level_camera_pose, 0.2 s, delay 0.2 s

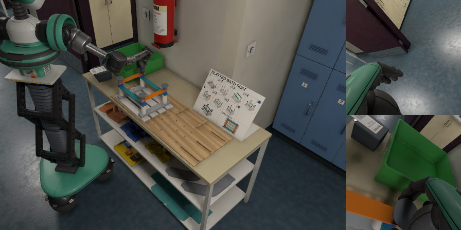R -208 1049 1719, 0 100 -2, -47 2 88, 47, tips 15 16 125, 23 78 126, 7 78 125, -10 40 66, -21 39 59. L -1096 889 1807, 0 100 0, -14 0 -99, 96, tips 15 12 123, 21 -106 124, 4 -106 125, -13 -107 122, -28 -104 102. Base. Camera 1220, 1 65 76, 100 -2 0
R448762680500600498453502588047t500500500i500500500m500500500r500500500l500500500 L226722702500600500486500401096t500500500i500500500m500500500r500500500l500500500 B500500500

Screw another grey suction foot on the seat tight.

R448762680500600499402500522047l500501499
